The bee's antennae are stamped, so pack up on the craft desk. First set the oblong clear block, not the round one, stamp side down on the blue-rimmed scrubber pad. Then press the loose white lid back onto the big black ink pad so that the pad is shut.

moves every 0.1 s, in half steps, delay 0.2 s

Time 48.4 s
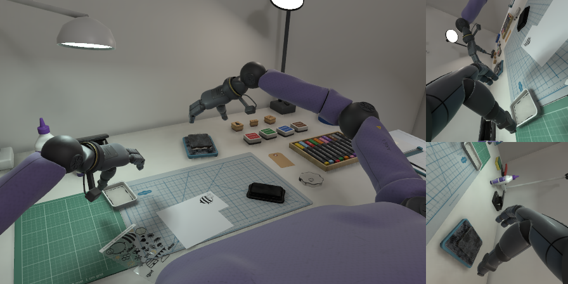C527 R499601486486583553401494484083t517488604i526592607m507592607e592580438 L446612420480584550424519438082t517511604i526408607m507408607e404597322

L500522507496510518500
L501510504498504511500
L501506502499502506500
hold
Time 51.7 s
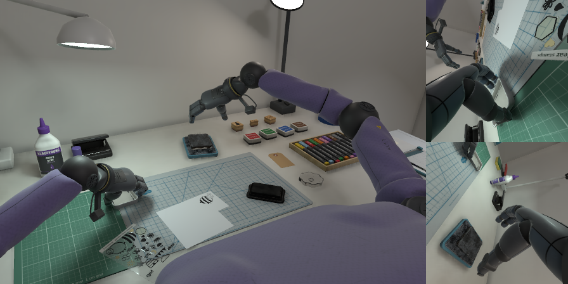C527 R499601486486583553401494484083t517488604i526592607m507592607e592580437 L445629423472583548418506443058t515495606i526421607m507421607e405601326

R501488484501498504500 L502488499t506468495i500525496
R502484479499496508500 L503476498
R501480472497496510500 L506464498501502504500
R501478464498496511500 L512454499503504508500
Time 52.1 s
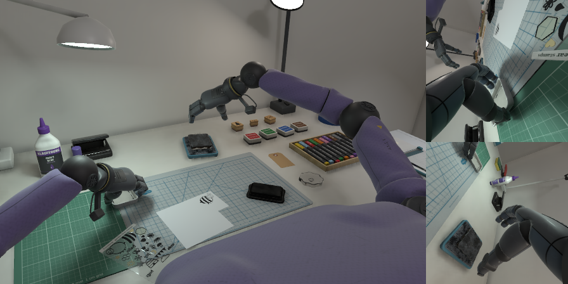C527 R499600484484583553402492483083t517488604i526592607m507592607e594580438 L445628423472583548418506443058t514495606i526421607m507422607e405601326

R501476462498496514500 L517452500510506513500
R501476462498498514500 L524458499514510519500e504478512
R500478463497498512500 L531464502515512524500t507468495
R500476463497496512500 L536466501518514527500
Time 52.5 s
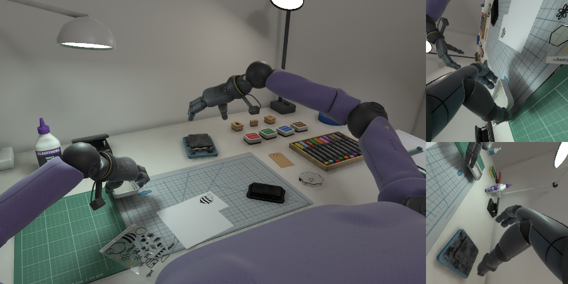C527 R499596477475582551403483480083t517488604i526592607m507592607e599580437 L447619424468579553416502446058t514495606i526421607m507422607e406596328

R501476462498496514500 L538468501519516528500
R501478462498496511500 L537470500519516528500
R500478463498496511500e513498498 L537470502519516528500
R500476463498496514500e513498498 L536470501520516527500
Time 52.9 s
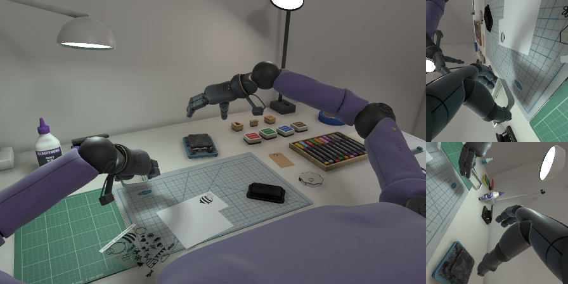C527 R498591469466580549406474478083t517488604i526592607m507592607e603580437 L455612425460564566411491455058t516495606i526421607m507422607e407593331

R501476462498496514500e512502499 L536470501519516526500
R501476462497496512500e512504499 L536470501518516527500
R498478461497496512500e507502500 L534472502519516528500
R500478463498496514500 L535472504519516528500
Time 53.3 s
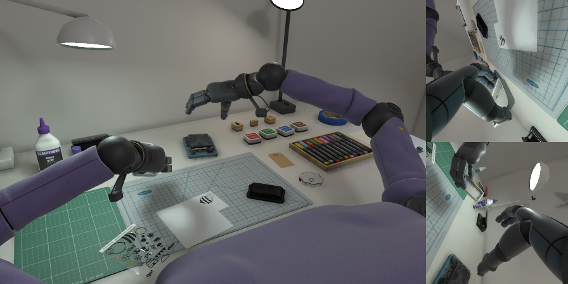C527 R498586461458578547409465476083t517488604i526592607m507592607e607580436 L462606426458545578409478464058t516495606i526421607m507422607e409590334

R500478463500496513500 L537470502519516528500
R500476463498496511500 L536468501519516528500
R500476463497496512500 L533470500520516527500
R500476463498496514500 L534472502520516527500
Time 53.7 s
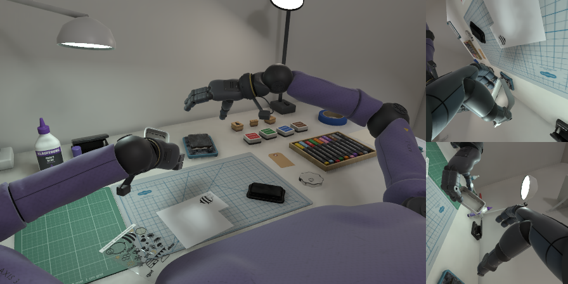C527 R497582453449574544414456474083t517488604i526592607m507592607e610580436 L470599427460525588412464470058t516495606i526421607m507422607e412587338

R500478463498496514500 L534472502519514528500
R500478460497496512500 L534470502519514528500
R500478460497496512500 L532470503518516527500
R498476461500496513500 L527474502515514524500
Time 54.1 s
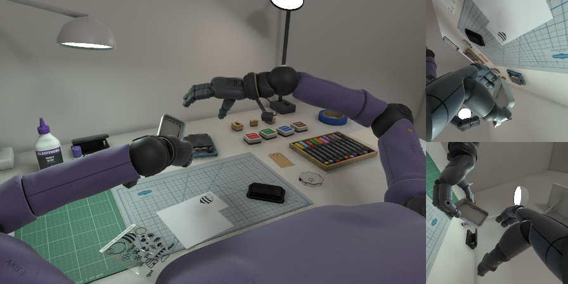C527 R497577446441569541419447473083t517488604i526592607m507592607e612580435 L477593428467504594418449474058t516495606i526421607m507422607e414584342

R499478466498496511500 L521480502513510518500
R499480468498498511500 L514486499508506511500
R499486476499498508500 L509492498505504506500
R500490480499498506500
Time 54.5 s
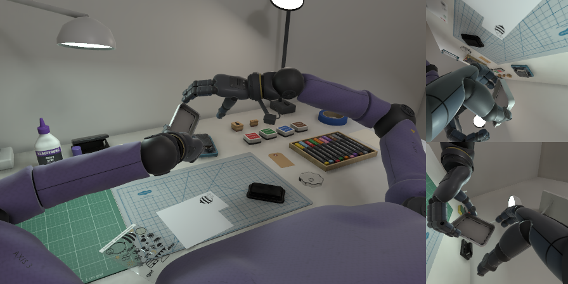C527 R497573438434565538425440471083t517488604i526592607m507592607e613580435 L482588429476490597424440475058t516495606i526421607m507422607e416582344

Re497498500
R501494494 Lt506467494i499524496
hold
R500498497
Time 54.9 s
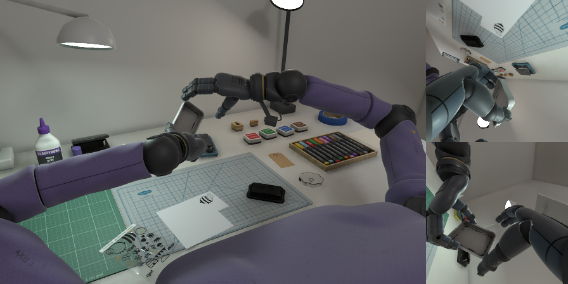C527 R496571435431562537428437471083t517488604i526592607m507592607e613580435 L483588429478488597425439475058t516495606i526421607m507422607e416582344

hold
R497502500498500501500
R492510503
R486518508500500503500
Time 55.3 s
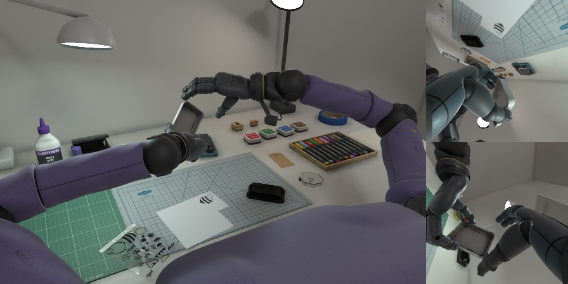C527 R497571435431562537428437471083t517488604i526592607m507592607e613580435 L483588429478488597425439475058t517495606i526421607m507421607e416582344

R477526512498500504500
R477524512
R482516509
R490506503501500502500 L502496499t505468495i499524496
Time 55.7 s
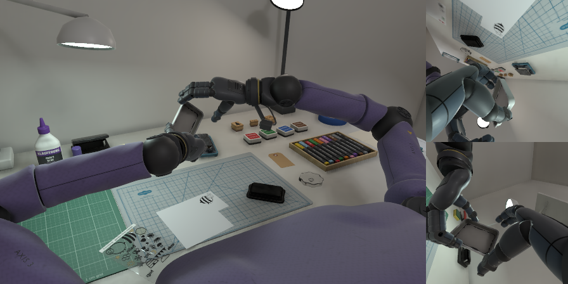C527 R493576437430562536429435472083t517488604i526592607m507592607e610584437 L483588429478488597425439475058t517495606i526421607m507421607e416582344

hold
hold
R500498497
hold
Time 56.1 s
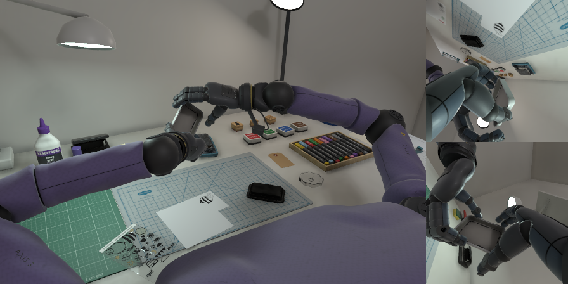C527 R491578438429561536429435472083t517488604i526592607m507592607e608585437 L483588429478488597425439475058t517496606i526421607m507422607e416582344

Rt500512502i500488500m500488500
R497500500500498497500
Rt500514501i500489499m500489499
Ri500490499m500490499
Rt500502501i500500499m500501500
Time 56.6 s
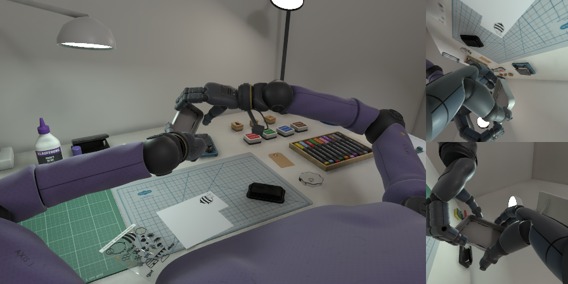C527 R490578439430562535429436471067t517499606i526581607m507581607e608584437 L483588429478488597425439475058t517496606i526421607m507421607e416582344

Rt500506501i500492500m500497500
Rt500518501i500484499m500492500
Rt501528500i500476497m500487500
hold
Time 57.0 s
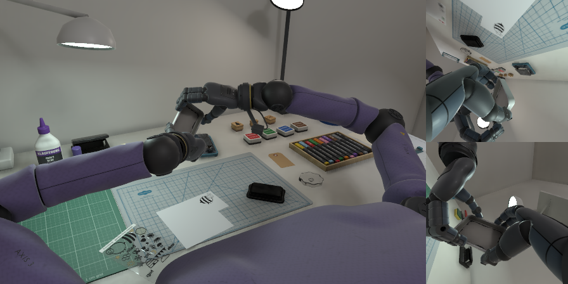C527 R490578439430562535429436471061t517502607i526579606m507579606e608584437 L483588429478489597425439476058t517495606i526421607m507421607e416582344

Rt501529497i500476496m500487499
hold
Lt503484499i499512499m500506500
R502496499i500476496m500487499 L500494497t499500500i500501500m500501500
R500494500497498500500 L500492497504504502500t500502500i500498500m500498500
R500494500493496498500 L498492497511510504500t500504500i500496500m500496500
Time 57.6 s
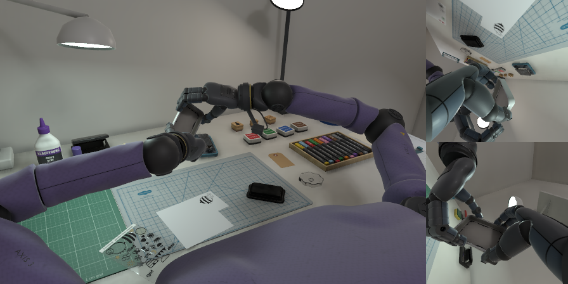C527 R490578439430562535429436471060t517503607i526578606m507578606e608584437 L483588429478489597425439476059t517496606i526421607m507421607e416582344

R497496500489494496500e496488498 L498494497515514506500t501511499i500490500m500491500
R497496500486492495500 L498494497515516506500t501514498i500487500m500490500
R498492501486492495500 L500494497516518508500t500510498i500489499
R497492502486492495500e485504504 L499494498519520508500i500496500
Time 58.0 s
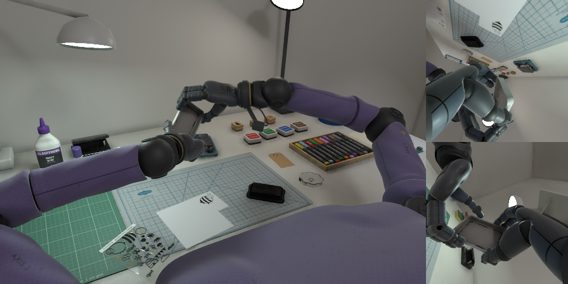C527 R490578439430565529429435473060t517503607i526578606m507578606e608582437 L483586429486481597425438477075t517504606i526413607m507413607e413584341

R497494502485490496500e484508505 L499494498520522507500
R498494501483490498500 L497494500520522507500i500501500
R498494501482490496500 L500492500520522507500
R496494501482488496500 L498492501523524508500
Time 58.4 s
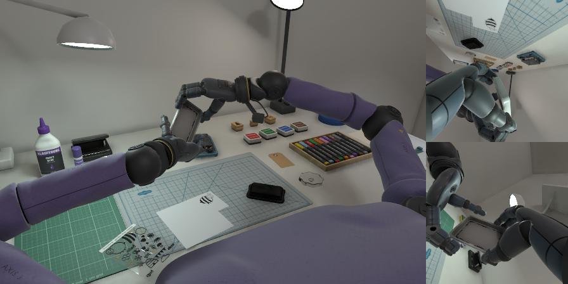C527 R489577440431570517428435476060t517502607i526577607m507577607e605583438 L483585429502467594425437479082t517511604i526407607m507407607e410589336

R497494502481488494500 L498492501523526508500
R497496502481488494500 L498492501524526509500
R497494502481488494500 L500490500526526508500
R497496502481488494500 L500492503525528506500
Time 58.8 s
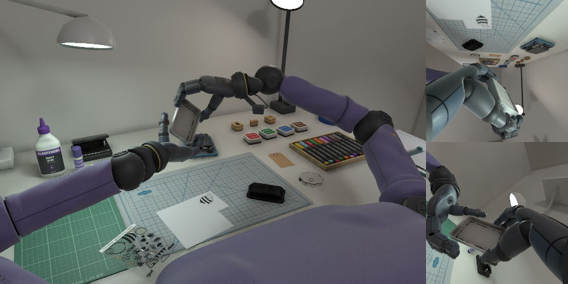C527 R488577441433574502427435479060t517502607i526577607m507577607e600587439 L483584429521453586426435482082t517511604i526408607m507408607e408592333

R497496502481490494500 L498492504525528506500
R497496502481490494500 L501490504526526505500
R497496502481490494500 L501492504524524505500
R497496502482490496500 L499492506524524505500
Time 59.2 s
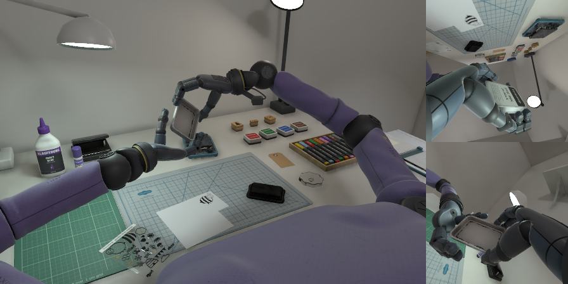C527 R487576442437576486426435482060t517502607i526577607m507577607e595590440 L483582430539440570426435485082t517511604i526408607m507408607e409594334

R497496502484490495500 L499492506524524505500
R498496501485490496500 L499492506521522504500
R497498500485492496500 L499492506520520503500
R497498500486492495500 L500492507518518501500
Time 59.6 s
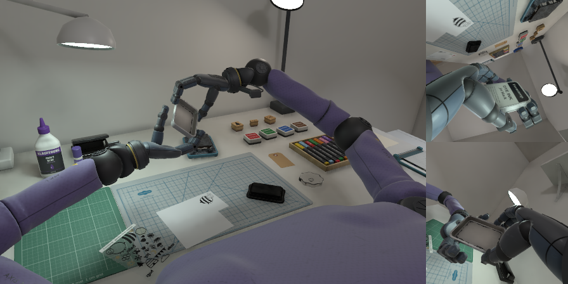C527 R486576442441576471425436485060t517502607i526577607m507577607e590591440 L483581431552431550426434487082t517511604i526408607m507408607e410596338

R497496500488492497500 L500494507518516501500
R499496498488492497500 L499494506517516502500
R500498500490494497500e483498498 L501494504513512500500
L503494500506506501500
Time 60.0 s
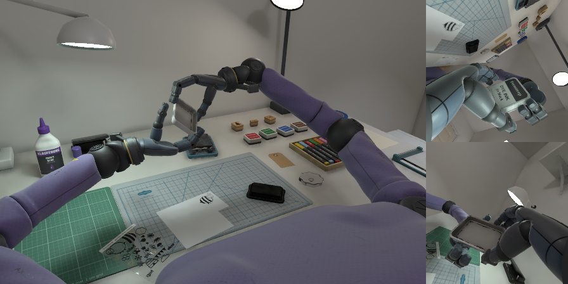C527 R486576442445573460424436487060t517502607i526577607m507577607e585592440 L483580432559426533425435488082t517511604i526408607m507408607e413598344

hold
hold
hold
hold
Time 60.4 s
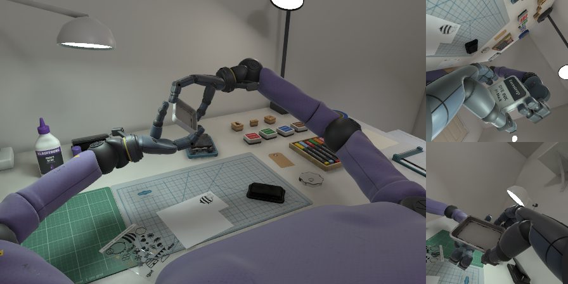C527 R486576443447573457423437488060t517502607i526577607m507577607e585591439 L483579433561425528425435488082t517511604i526408607m507408607e414598345

L500498497
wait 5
Rt500529498
hold
hold
hold
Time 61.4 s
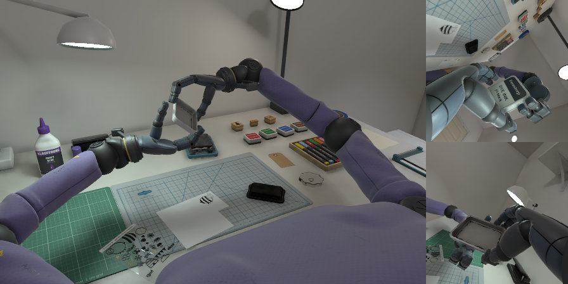C527 R486576443447573457423437488060t516502607i526577607m507577607e585591439 L483580433560425528425435488082t517511604i526408607m507408607e414598345

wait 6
L502500499502498499500t500483502i500511500m500511500
L500504500502496499500t500482502i500512500m500512500
Lt500485501i500512500m500512500
L502500499t500498500i500511500m500511500
Lt501493500i500504500m500501500
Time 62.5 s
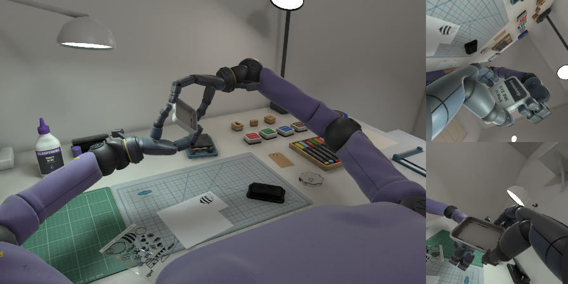C527 R486576443447573457423437488060t516502607i526577607m507577607e585591439 L482580433560425528425435487064t516498606i526418607m507418607e414599345

Rt502529498 Lt501478499i500511499m500503500
Lt502464496i500518498m500507500
Li500520498m500509500
Lt502465493i500524496m500513499
hold
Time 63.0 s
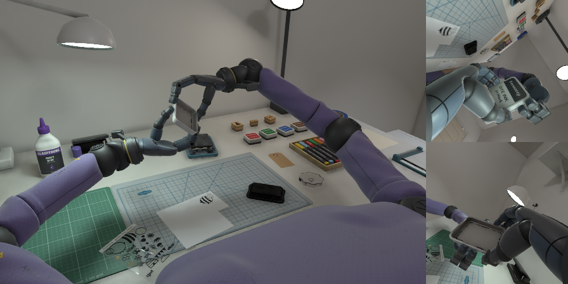C527 R486576443447573457423437488060t516501607i526576607m507576607e585591439 L482580433560425528425435486059t517495606i526421607m507421607e414599345

Rt502522500i500484498m500492500
R502494499t500508501i500495500m500497500
Rt500499500i500501500m500501500
R504492499t499498500i500503500m500503500 Lt501469495i500521497m500511499
R506490501t500497500i500506500m500506500 Lt501472496i500519497m500510499
R512484506t500493499i500515500m500515500 L503498498501500502500t501475497i500517498m500509499
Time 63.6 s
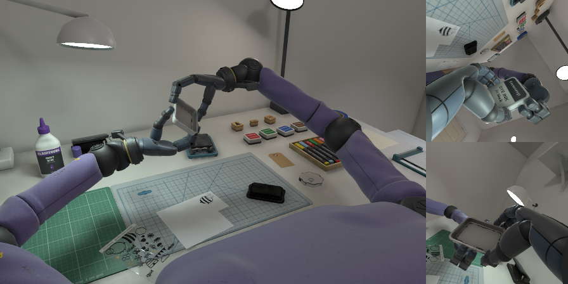C527 R486576443447573457423437488064t516498606i526577607m507577607e585591439 L482581433560425528425435486058t517495606i526421607m507421607e414599345

R521476512t500492498i500513500m500513500 L505500496504502502500t500477498i500516499m500508500
R534468522t500493498 L509502498510504507500t499478498i500515499
R544466529t500497499 L513506500514504512500t499479498i500514499
R558472537 L521508502520506517500t499478498i500515499
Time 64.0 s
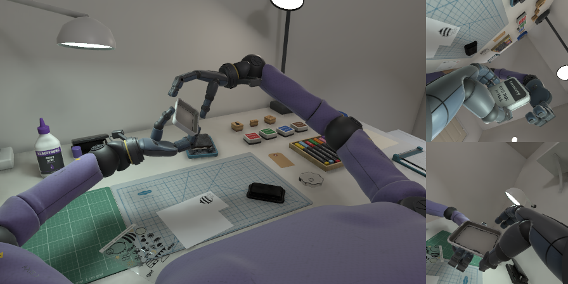C527 R489572445447573457423437488083t516491605i526591607m507591607e586589439 L483581433561425526426435486059t518495606i526421607m507420607e414600346

R567480543 L526512501526508521500t500472497i500519498m500510500
R572488546e524492499 L528514501528508524500t500470495i500521497m500511499
R574492545e520496500 L526514501528508524500t500469495i500522497m500512499
R575494547e508504501 L528514501528510524500t500469495
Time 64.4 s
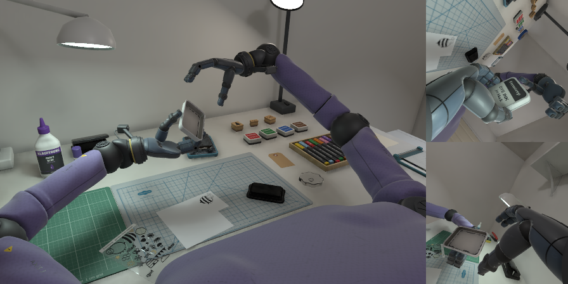C527 R501567454447573457423437488083t516489604i526592607m507592607e591587439 L488584433572431512434428478059t518495606i526420607m507420607e418599351

R572496546e502504499 L528514501528510524500
R566496541500500500500e502490499 L527512500528508524500t499470495
R557494532 L527510500528508524500
R540496523 L527514500528508524500
